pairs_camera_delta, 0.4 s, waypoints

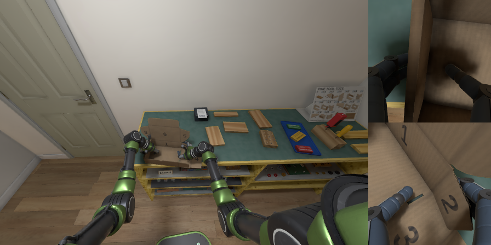R -18 186 954, -46 -10 88, 58 -78 22, 54, tips 0 -34 145, 12 34 147, -12 40 146. L -241 214 944, -9 51 86, 99 14 2, 51, tips 0 32 143, 12 -35 146, -12 -36 147. Base. Camera 840, 0 -71 -71

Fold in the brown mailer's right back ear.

R: position x=+17 y=+8 z=-20 rotation rx=-8.7 ry=-6.2 rz=+9.8 grip=-1 thumb thumb_x=+0 thumb_y=-1 thumb_z=+0 index index_x=+0 index_y=+1 index_z=+0 middle middle_x=+0 middle_y=-5 middle_z=+0 | L: position x=-2 y=+11 z=+9 rotation rx=-0.5 ry=-1.1 rz=+0.7 grip=+6 thumb thumb_x=+0 thumb_y=+7 thumb_z=+3 index index_x=+0 index_y=+0 index_z=+0 middle middle_x=+0 middle_y=+0 middle_z=+0 | base forward=+0 left=+0 turn_left=+0.0
